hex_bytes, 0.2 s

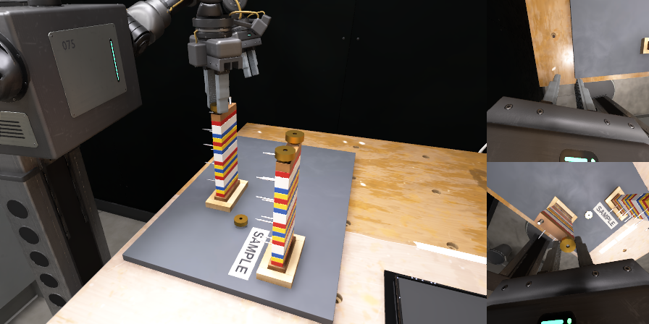R -51 186 580, 0 100 0, 55 0 -83, 28. L 23 217 993, 24 95 -18, -62 0 -79, 29. Base. Camera 436, 0 48 88, 100 1 0

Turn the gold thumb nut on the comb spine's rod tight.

7FC7FD8007F7802D78D84800800800800800800BCE800800800
